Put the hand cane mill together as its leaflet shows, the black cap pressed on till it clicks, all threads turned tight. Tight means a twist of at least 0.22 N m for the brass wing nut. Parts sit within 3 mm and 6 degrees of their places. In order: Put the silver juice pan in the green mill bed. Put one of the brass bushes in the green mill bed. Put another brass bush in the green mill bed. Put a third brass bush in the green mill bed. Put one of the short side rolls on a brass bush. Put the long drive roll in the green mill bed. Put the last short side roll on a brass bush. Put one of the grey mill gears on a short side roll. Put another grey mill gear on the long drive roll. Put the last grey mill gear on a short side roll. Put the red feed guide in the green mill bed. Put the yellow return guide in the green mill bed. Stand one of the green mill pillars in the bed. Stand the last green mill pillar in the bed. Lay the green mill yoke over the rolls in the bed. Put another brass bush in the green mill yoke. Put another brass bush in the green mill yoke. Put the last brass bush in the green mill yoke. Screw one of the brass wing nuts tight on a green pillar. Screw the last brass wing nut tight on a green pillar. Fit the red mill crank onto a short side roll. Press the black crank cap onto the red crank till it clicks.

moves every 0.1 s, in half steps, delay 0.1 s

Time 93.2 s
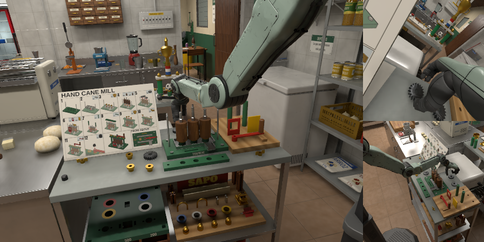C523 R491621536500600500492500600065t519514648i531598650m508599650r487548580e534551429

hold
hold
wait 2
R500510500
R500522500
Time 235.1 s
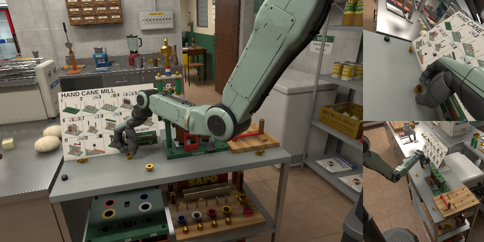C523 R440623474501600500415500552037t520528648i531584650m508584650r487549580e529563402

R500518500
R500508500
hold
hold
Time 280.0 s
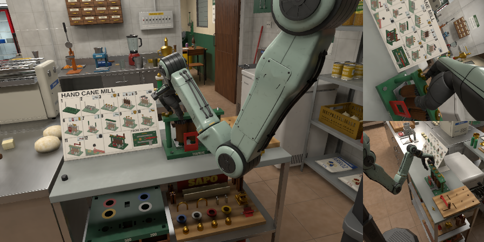C523 R491588482532592521447499584035t519521649i518598650m508552588r487549578e537590397

hold
hold
hold
hold
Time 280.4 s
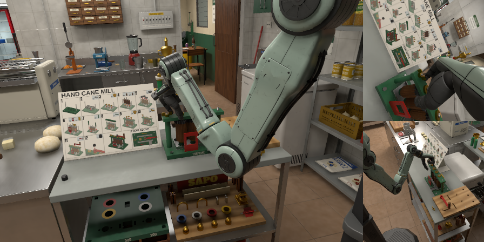C523 R491588482532592521447499585034t519521649i518596650m508552588r487549578e537590397

hold
hold
hold
hold
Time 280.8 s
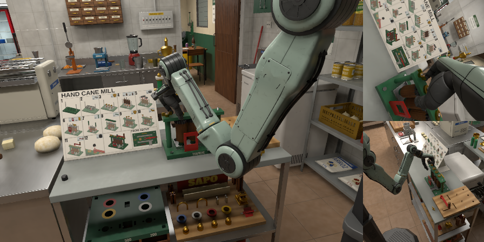C523 R491588482532592521447499585034t519521649i518596650m508552588r487549578e537590397

hold
hold
hold
hold
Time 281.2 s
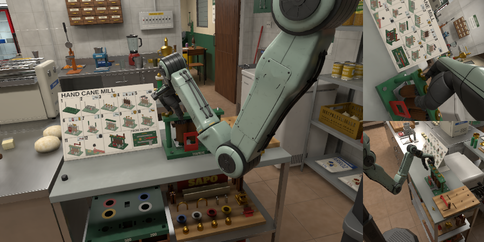C523 R491588482532592521447499585034t519521649i518596650m508552588r487549578e537590397

hold
Ri506461491
hold
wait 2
R502500492t501501500i503481498m500500502r500500502
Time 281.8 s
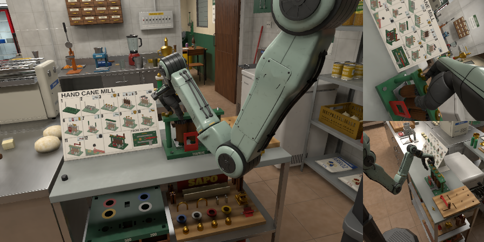C523 R491588482532592521447499585033t519521649i518596650m508552588r487549578e537590397

R495498504t501505499i502489499m499500500r500500501
R491492511498500496500t500499500i501497500m500500502r500500501
R488482516m500500501
R493456512500502500500
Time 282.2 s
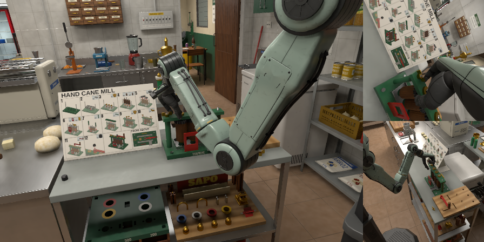C523 R490588484533592520447500585028t520524648i520590650m508552589r487549579e534588400

R506440501501506503500t500498500i500502500
R529460486505516507500
R550492473506528510500
R557514468506532513500
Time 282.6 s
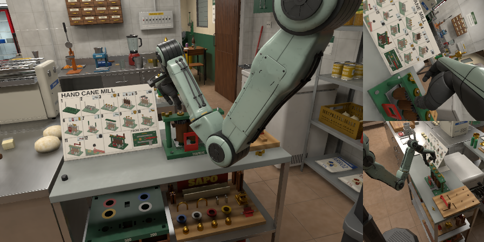C523 R491578484532593520452498588032t519520649i520591650m508552590r487549579e531586404

R556524470506532513500
R556530475505534512500
R556530479503534511500
R557528482504532509500
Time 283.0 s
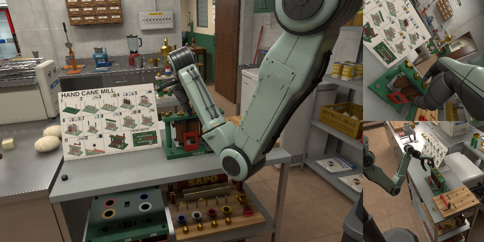C523 R504583478526595517477490597032t519520649i520592650m508552590r487549579e540591394

R557526485504532509500
R560526488503534511500
R560526493503534511500
R559526497502532508500
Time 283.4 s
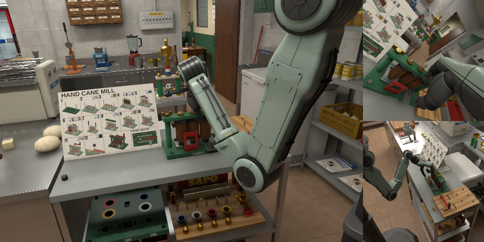C523 R517589474522597513503486599032t519520649i520592650m508552590r487549579e548594387

R559528497502534508500
R559528497502534508500
R560526495502534508500
R560526495501534510500
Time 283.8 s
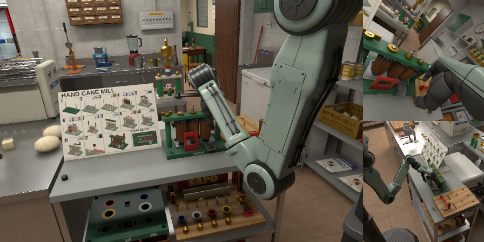C523 R530595473517598510529485594032t519520649i520592650m508552590r487549579e554595381

R559528497499534509500
R559526497500534507500
R559526497500534507500
R559526497500532507500
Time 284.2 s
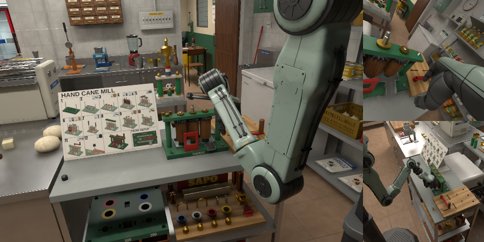C523 R543601472511599507554488583032t519520649i520592650m508552590r487549579e557596378

R559526497500532507500
R560526495499534506500
R560526495497534505500
R559526497497534505500
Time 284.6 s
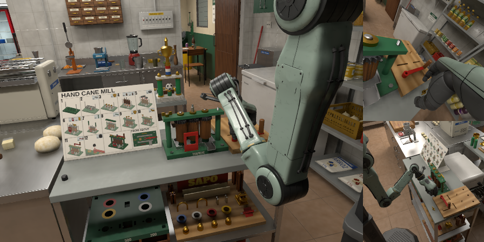C523 R557607472506600504575493566032t519520649i520592650m508552590r487549579e559596376

R559526497499534506500
R558526496497534505500
R553526496497532505500
R542526499498524503500
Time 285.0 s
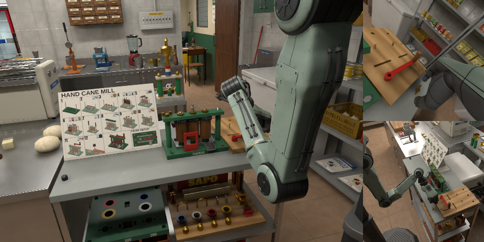C523 R570613471501600501590499545032t519520649i520592650m508552590r487549579e559596378

R528524500499516502500
R513522498500508500500
R503518499
hold
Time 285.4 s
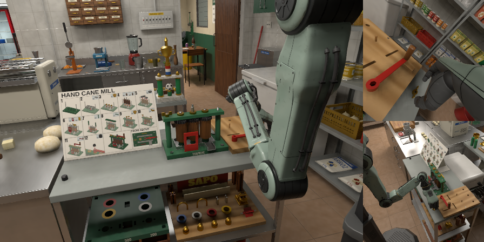C523 R577619470499600500595501532032t519520649i520592650m508552590r487549579e560596379

hold
R500500500
hold
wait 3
R498510499498502499500
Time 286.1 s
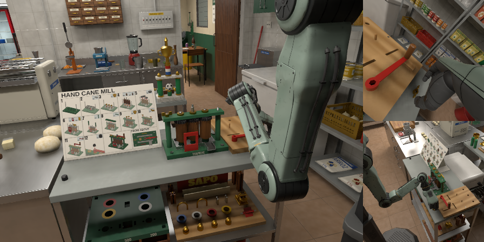C523 R577620470499600500595501532032t519520649i520592650m508552590r487549579e560596378

R498524499
R500532500
R500534500
R498530499
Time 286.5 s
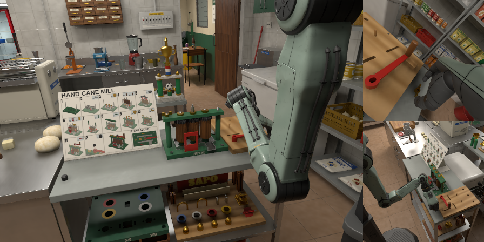C523 R577625470500600499595501531032t519520649i520592650m508552590r487549579e560596377

R498522499
hold
R500502500
hold
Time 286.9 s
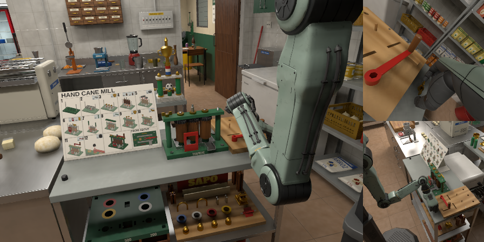C523 R576629470500600499595501531032t519520649i520592650m508552590r487549579e560596375

hold
R500502500500500500500t500504500i499497500
Rt500505500i499496500
Rt500505500i500496500
Rt500504500i500496500
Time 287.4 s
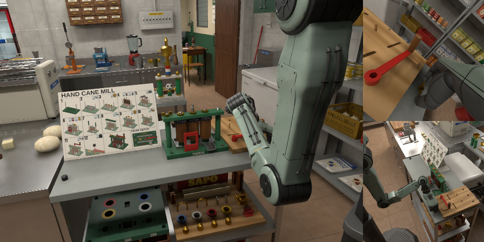C523 R577629470500600499595500531028t519524649i519590650m508552590r487549579e560596375

Rt500504500i500495500
Rt500504500
Rt500504500i500495500
Rt500499500i500499500
Rt500504499i501495499m500500499
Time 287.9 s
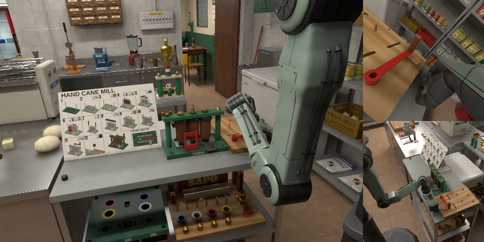C523 R577629470500600499595500531023t519527649i519588650m508552590r487549579e560596375

Rt501509498i502490498m500500496r500500497
Rt501513498i502487498
Rm500500496r500500496
Rt501511498i501487498m500500496r500500497
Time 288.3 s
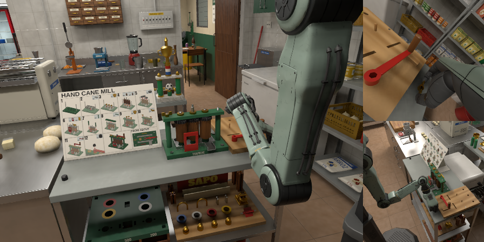C523 R577629470500600499595500531022t520529648i520587650m508552586r487549577e560596375

Rm500500496r500500497
R500494500m500500496r500500497
R499480502t501511498m500500496r500501497
R492460507500494500500
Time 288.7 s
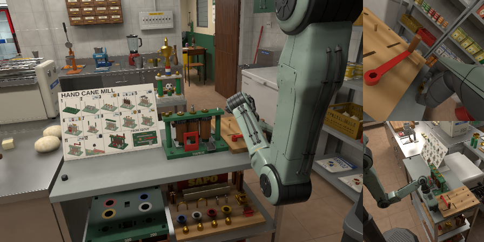C523 R577628470500600499595500531022t520528649i519586650m508552581r487549573e560596375

R481446512500484500500t501512497m500500496r500501497
R472442521500476500500
R463444527500470500500m500501498r500501497
R459448532500468500500
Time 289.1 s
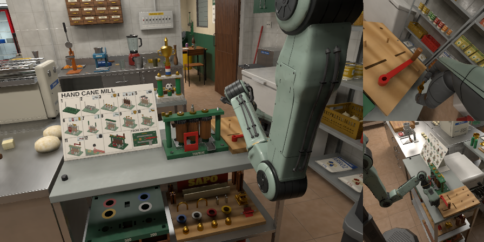C523 R572617474500600499590500544022t520528648i519586650m508552577r487550570e560596379

R457450531500466500500
R457448531500466500500
R459448532499466502500
R459450532499466502500
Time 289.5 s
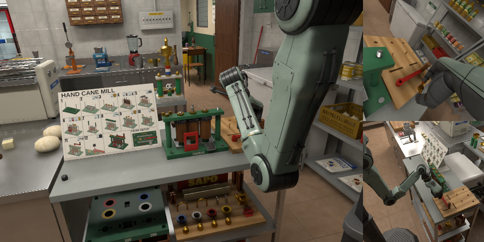C523 R562605481501600499575500566022t520528648i519586650m508553576r486551568e558595386

R459450532502466501500
R457448531502466501500
R458448529499466502500
R460448530499466502500
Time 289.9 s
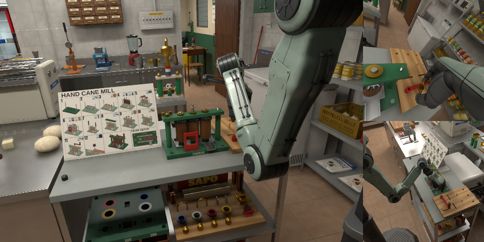C523 R553594488501600499555500584022t520528648i519586650m508553576r486551568e555593396

R459450532502466501500
R459450532502468501500
R458450529500468500500
R461462528499468502500
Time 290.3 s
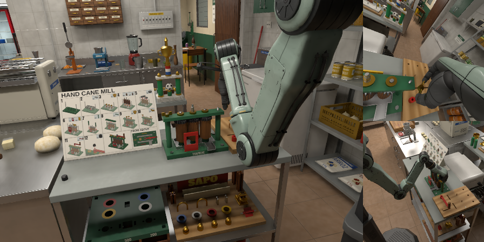C523 R543582495501600500532500595022t520528648i519586650m508553576r486551568e552589407

R467482525499472502500
R478502518502482501500
R490520506502492501500
R498524499
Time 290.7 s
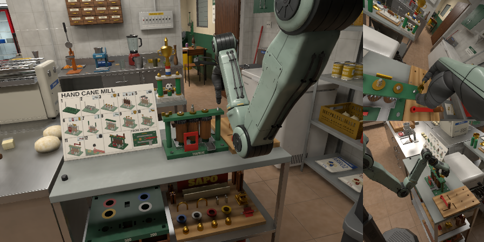C523 R537580499501600499514500599022t520528648i519586650m508553576r486551568e550586414

R501518498
R500510500
hold
hold
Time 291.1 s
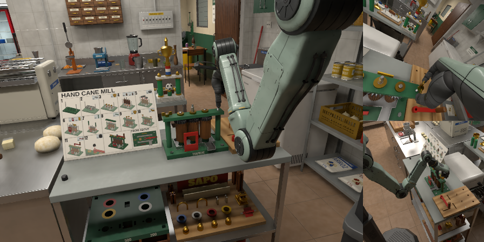C523 R537583499501600500514500599022t520528648i519586650m508553576r486551568e551587411

hold
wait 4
R501502498
R500506496502500501500
R500508496
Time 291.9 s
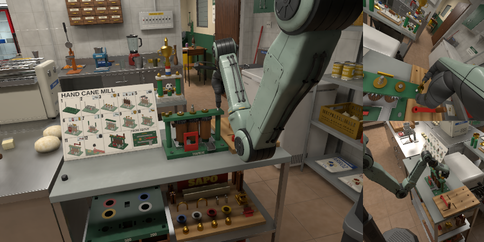C523 R537583499501600500514500599022t520528648i519586650m508553576r486551568e551587411

R501508498
R500510500
R500512500
R500510500
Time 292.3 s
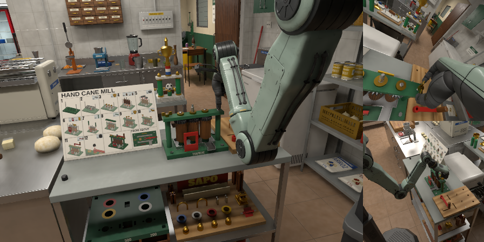C523 R537585499500600501514499599022t520529648i519586650m508553576r486551568e552588408

R500508500
R500508500
hold
hold
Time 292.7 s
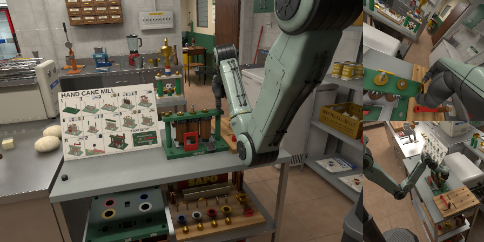C523 R537587499500600501514499599022t520529648i519586650m508553576r486551568e552589407

R500500500t500509499i501491499m500501499r500501499
Rt500503500i500497500m500500499r500501500
R501498498t500499500i500501500m500499500r500499500
R497498498m500499501r500499501
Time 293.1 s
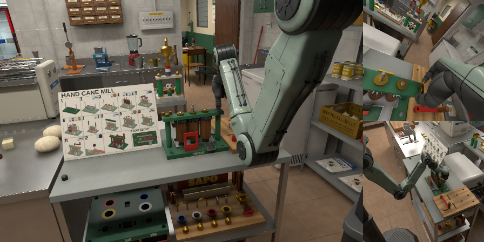C523 R537587499500600501514499599023t520528649i519587650m508554576r486552568e552589407

R484498495t500499500
R472496493t500499500i500500499
R474496485t500497500i500501500
R484498479t500497500i500502500
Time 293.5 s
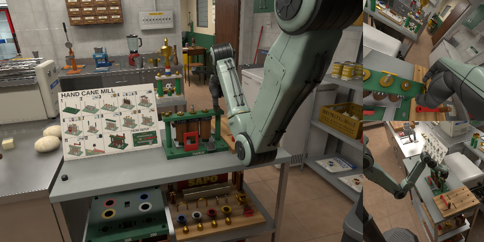C523 R533587498500600501514499599025t520527648i519589650m508553577r486551568e551589407

R503500488t500496500i500502500m500500505r500499504
R516500500t500497500m500500507r500499506
R525500505m500500507r500498508
R531500502t500498500m500500507r500499506
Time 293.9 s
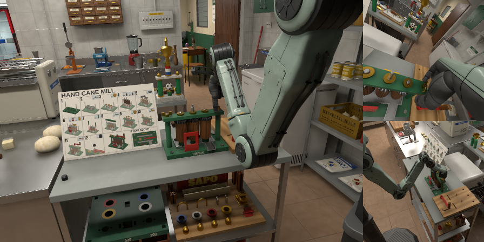C523 R534586496500600501514499599029t519523648i520590649m508553582r487549573e551589406

R533500487t500499500r500499504
R530500471r500500502
R517500462
R501500459i500498500
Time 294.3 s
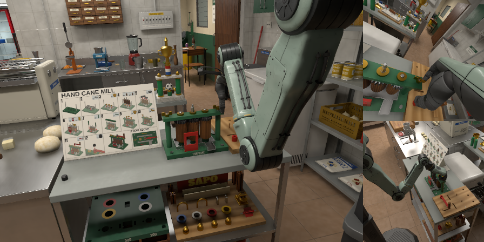C523 R540587492500600501514499599031t519522648i519593650m508553588r487548578e554591403

R481500464
R467502474i500496500
R458500492
R458500508i501495500
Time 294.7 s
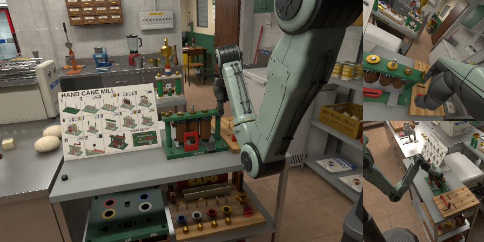C523 R536587485500600501514499599032t519522648i519593650m508553588r487548578e553592398

R466500527i501496500
R479502541i501498501
R498502543
R518502538i500503501
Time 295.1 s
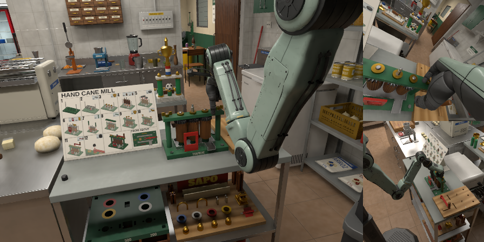C523 R530587491501600500514500599028t519522648i520586650m508553588r487548578e550590402

R534500524
R542500511i499505500
R542500492i499505500
R534500473i499505499
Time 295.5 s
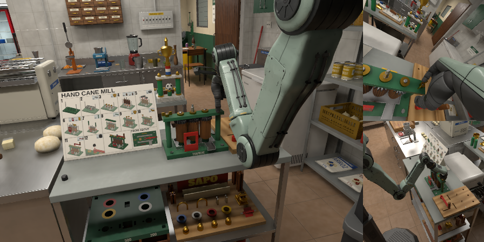C523 R537587496500600500514500599030t519522648i520589651m508553588r487548578e552590406

R518500460
R502500457i499500499
R482500462i499497500
R468500472i499495500
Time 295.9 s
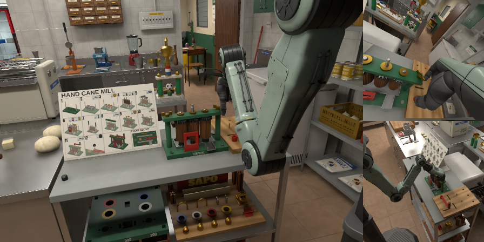C523 R540587488500600501514499599033t519522648i519596650m508553588r487548578e554592400

R459500490i500494500
R458502508i501493500
R464502526i501494500
R478502538
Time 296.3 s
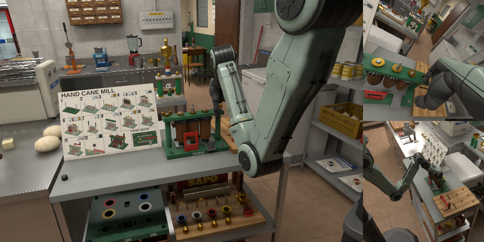C523 R532587487500600501515499599030t519522648i519589650m508553588r487548578e552592399

R498502543
R517500539i500502500
R533500526i500504500
R541500510i500505500
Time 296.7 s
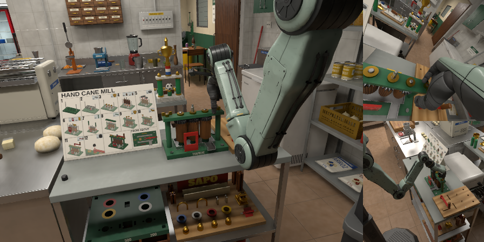C523 R533587495500600500514500599028t519522648i520586650m508553588r487548578e550590405

R542500492i499505500
R536500474i499504500
R519500463i499502500
R503502458i499500500
